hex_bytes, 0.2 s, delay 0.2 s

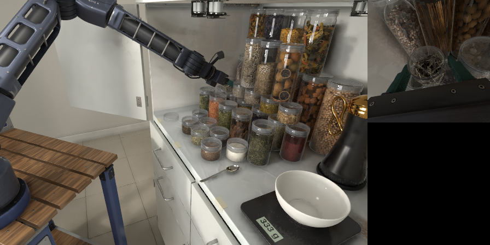R 205 309 978, 75 50 43, 49 0 -87, 79. Camera 453, 0 46 89, 100 0 0

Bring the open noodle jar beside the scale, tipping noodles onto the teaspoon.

8008008008008008006EE
